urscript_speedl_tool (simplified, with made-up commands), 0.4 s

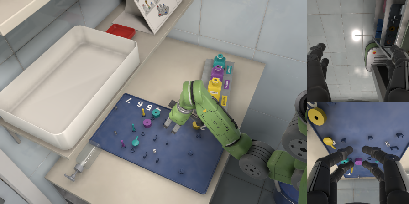R 18 927 651, -26 95 19, -54 2 -84, 17, tips 18 -17 147, 18 16 146, -18 17 147, -18 -17 146. L -260 990 108, 0 100 0, 51 0 86, 126, tips 18 74 147, 18 -74 147, -18 -74 147, -18 74 147. Base. Camera 1873, -5 77 64, 100 7 0

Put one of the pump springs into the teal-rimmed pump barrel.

right: speedl(in_tool([-0.046, 0.183, 0.105, 0.03, 0.29, 0.19]), a=5)
right: rq_move(221)
right: set_thumb([0.000, 0.000, 0.000])
right: set_index([0.000, 0.000, 0.000])
right: set_middle([0.000, 0.000, 0.000])
right: set_ring([0.000, 0.000, 0.000])
left: speedl(in_tool([0.000, 0.000, 0.000, 0.00, 0.00, 0.00]), a=5)
left: rq_move(0)
left: set_thumb([0.000, 0.000, 0.000])
left: set_index([0.000, 0.000, 0.000])
left: set_middle([0.000, 0.000, 0.000])
left: set_ring([0.000, 0.000, 0.000])
set_base([0.000, 0.000, 0.000])
